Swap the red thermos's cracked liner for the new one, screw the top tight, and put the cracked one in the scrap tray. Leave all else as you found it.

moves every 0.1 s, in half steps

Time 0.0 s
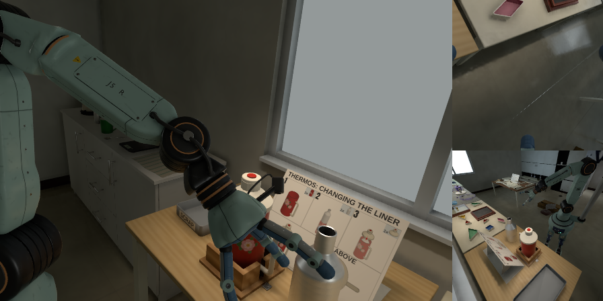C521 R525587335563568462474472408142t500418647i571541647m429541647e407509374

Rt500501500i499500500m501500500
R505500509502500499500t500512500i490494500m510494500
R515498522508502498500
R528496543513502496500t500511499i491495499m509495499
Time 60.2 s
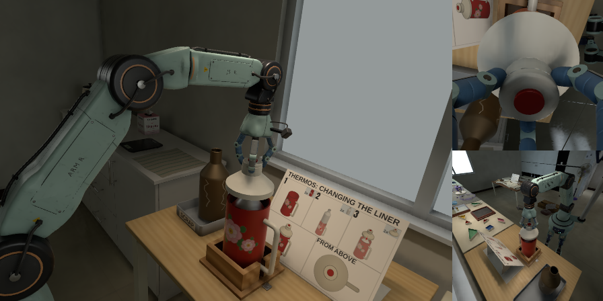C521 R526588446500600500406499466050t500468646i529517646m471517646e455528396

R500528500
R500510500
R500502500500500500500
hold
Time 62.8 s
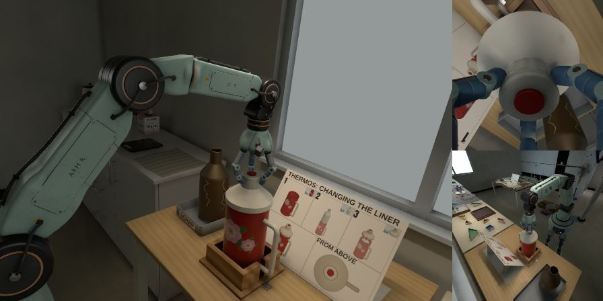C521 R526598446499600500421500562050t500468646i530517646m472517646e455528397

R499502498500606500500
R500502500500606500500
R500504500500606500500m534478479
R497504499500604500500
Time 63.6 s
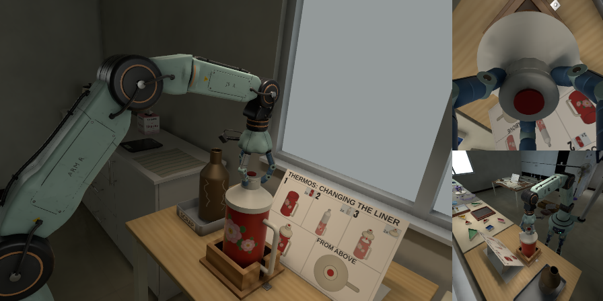C521 R525598446500600500565500576050t500468646i529517646m471517646e454528396

R500504500500606500500
R498504501500606500500
R498504501500606500500
R500504500500606500500
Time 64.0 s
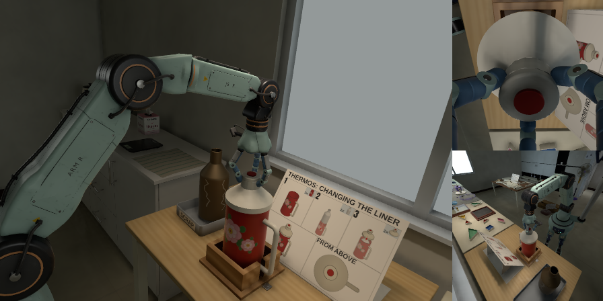C521 R525598446500600501600500506050t500468646i530517646m472517646e454527396

R500504500498606501500
R501504502498606501500
R501504502500606500500
R500504500500606500500
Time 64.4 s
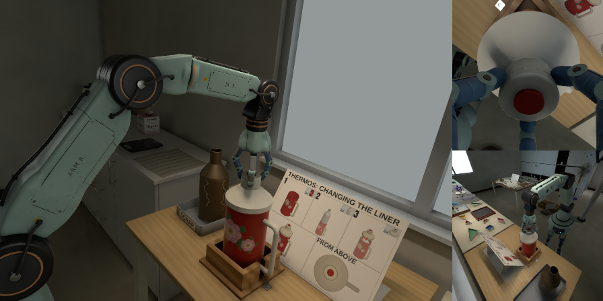C521 R525599447500600500573500432050t500468646i530517646m472517646e454528396

R500504500498604501500
R501504502498608501500
R501504502500606500500
R500504500500604500500
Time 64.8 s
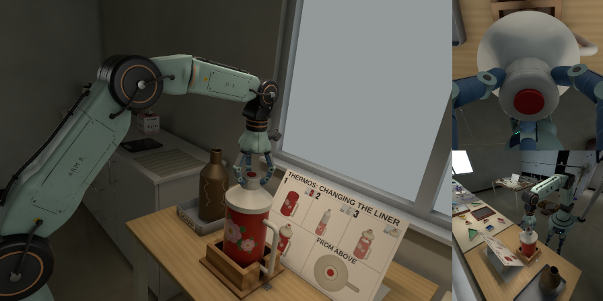C521 R525599447500600500501500400050t500468646i530517646m472517646e454528397

R502504499500604500500
R502504499498594501500
R500504500501576502500
R500504500501542502500
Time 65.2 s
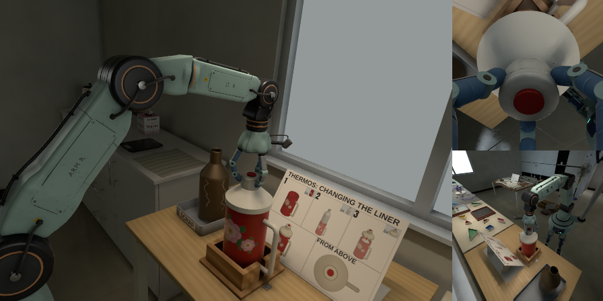C521 R526599447500600500437500422050t500468646i530517646m472517646e455528397

R500504500500514500500
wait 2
Rt500523491i471483486m527483487
Rt500508498i489494497m510494497
R500502500t500499500i501500500m499500500
R500502500500492500500t500497500i503501500m498502500
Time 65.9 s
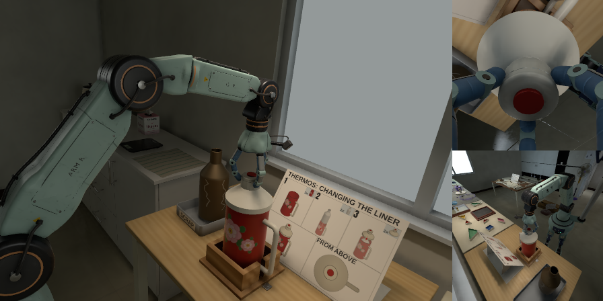C521 R526599447500600500432500427052t500466646i530517646m471517646e454528397

R500502500500466500500t500496500i504502500m496502500
R500502500500438500500t500494500i505503500m495503500
R500500500500414500500
R500500500500400500500i501501500
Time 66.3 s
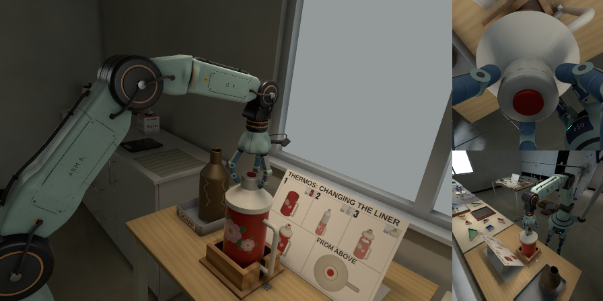C521 R526599447500600500468500405064t500461646i535520646m466520646e454528397

R500500500500394500500
R500500500500394500500
R500500500500394500500
R500500500500394500500
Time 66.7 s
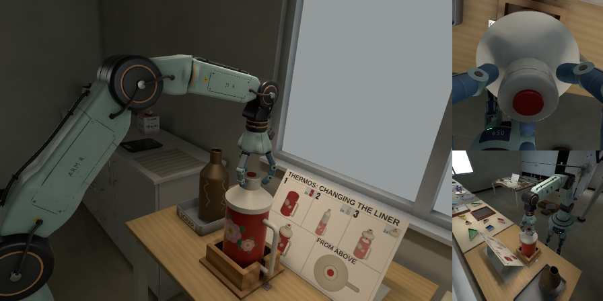C521 R526599447501600500546500411065t500460646i535520646m465520646e454528397

R500500500500394500500
R499500498500392500500
R499500498500392500500
R500500500500394500500
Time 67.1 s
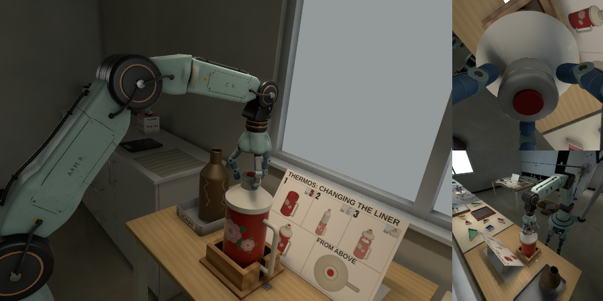C521 R525599446501600500596499473065t500460646i535520646m465520646e454527396

R500500500500394500500
R502500499500394500500
R502500499500392500500
R500500500498392501500
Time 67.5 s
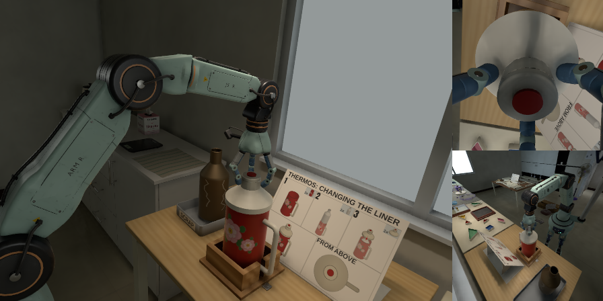C521 R526599446500600501586499551065t500460646i535520646m465520646e454528396

R500500500498394501500
R500500500500394500500
R500500500500392500500
R500500500500394500500
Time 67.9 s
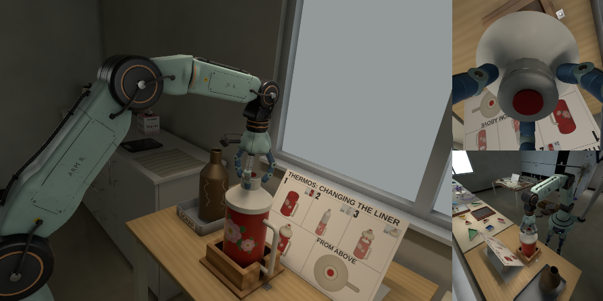C521 R526599446500600500522500598065t500460646i535520646m465520646e454528397

R501500502500394500500
R500500500500392500500
R500500500500394500500
R500500500500394500500
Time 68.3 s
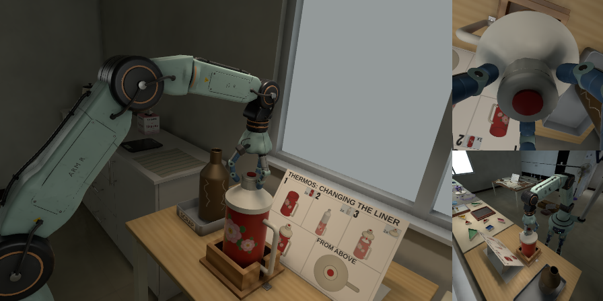C521 R526599446500600500444500583065t500460646i535520646m465520646e455528397

R500500500500394500500
R500500500500392500500
R500500500500394500500
R500500500500396500500
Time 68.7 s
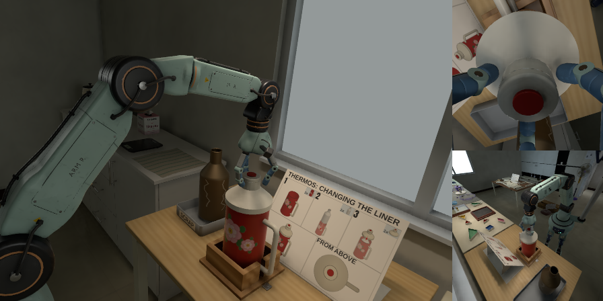C521 R526599446500600499401500517065t500460646i535520646m465520646e455528397

R500500500502408499500
R498500501502424499500
R500500500500456500500
R500500500500486500500
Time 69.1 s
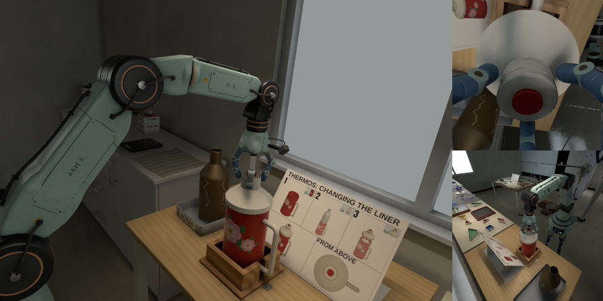C521 R526599446500600500407500463065t500460646i535520646m465520646e455528397

hold
hold
Rt500504500i496498500m504498500
R500500500500502500500
Rt500504500
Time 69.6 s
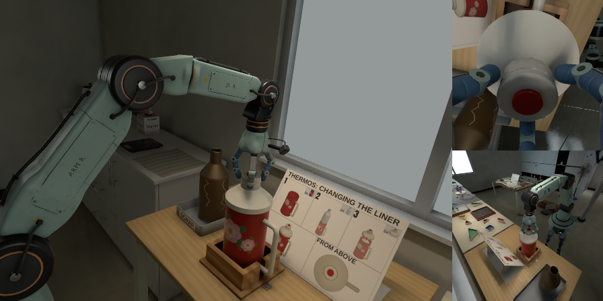C521 R526599446500600500407500462060t500462646i533519646m467519646e455528397

R500498500500502500500t500504500i496498500m504498500
Rt500504500
R500500500500502500500t500499500i496498500m503498500
Rt500501500i499500500m501500500
